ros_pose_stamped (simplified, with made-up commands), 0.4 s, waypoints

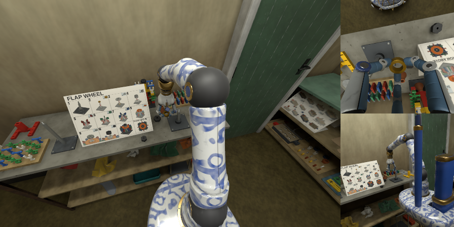R 533 -10 146, 1 0 -100, 67 74 1, 30, tips 0 -22 145, 21 12 145, -19 12 145. Base. Camera 17 127 688, 67 -21 -72, -30 -96 0
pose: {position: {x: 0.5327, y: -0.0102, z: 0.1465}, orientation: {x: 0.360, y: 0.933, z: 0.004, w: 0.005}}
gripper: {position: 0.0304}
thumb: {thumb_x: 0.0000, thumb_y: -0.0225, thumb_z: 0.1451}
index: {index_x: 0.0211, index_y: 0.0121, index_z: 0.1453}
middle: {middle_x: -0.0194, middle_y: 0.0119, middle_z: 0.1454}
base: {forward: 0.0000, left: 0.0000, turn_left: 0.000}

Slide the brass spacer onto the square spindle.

pose: {position: {x: 0.5724, y: -0.0940, z: 0.1887}, orientation: {x: 0.360, y: 0.933, z: 0.001, w: 0.005}}
gripper: {position: 0.0156}
thumb: {thumb_x: 0.0000, thumb_y: 0.0024, thumb_z: 0.1321}
index: {index_x: -0.0117, index_y: -0.0060, index_z: 0.1233}
middle: {middle_x: 0.0117, middle_y: -0.0079, middle_z: 0.1224}
